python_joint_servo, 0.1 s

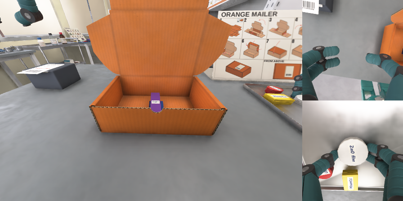R joints 97 88 -111 91 -74 60 20, 447 -478 21, 0 -1 -100, -100 8 0, 51, tips 0 -34 145, 12 34 146, -12 32 146. L joints 96 84 -66 127 -87 86 -23, 416 247 199, 26 3 -97, 1 -100 -3, 45, tips 0 32 130, 12 -30 130, -12 -30 130. Torso joints 471. Base. Head 0 34. Camera 196 0 189, 83 0 -57, 0 -100 0
right.servo_j([1.689, 1.540, -1.933, 1.582, -1.297, 1.045, 0.350])
right.gripper.move(0.051)
right.move_thumb(0.000, -0.034, 0.145)
right.move_index(0.012, 0.034, 0.146)
right.move_middle(-0.012, 0.032, 0.146)
left.servo_j([1.668, 1.463, -1.154, 2.224, -1.524, 1.508, -0.405])
left.gripper.move(0.045)
left.move_thumb(0.000, 0.032, 0.130)
left.move_index(0.012, -0.030, 0.130)
left.move_middle(-0.012, -0.030, 0.130)
torso.move(0.471)
base.move(0.000, 0.000, 0.000)
head.move(-0.001, 0.600)

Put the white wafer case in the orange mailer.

right.servo_j([1.727, 1.569, -1.915, 1.600, -1.296, 1.101, 0.350])
right.gripper.move(0.036)
right.move_thumb(0.000, -0.021, 0.142)
right.move_index(0.012, 0.023, 0.144)
right.move_middle(-0.012, 0.023, 0.144)
left.servo_j([1.668, 1.465, -1.154, 2.226, -1.524, 1.507, -0.405])
left.move_thumb(0.000, 0.032, 0.129)
head.move(0.001, 0.599)
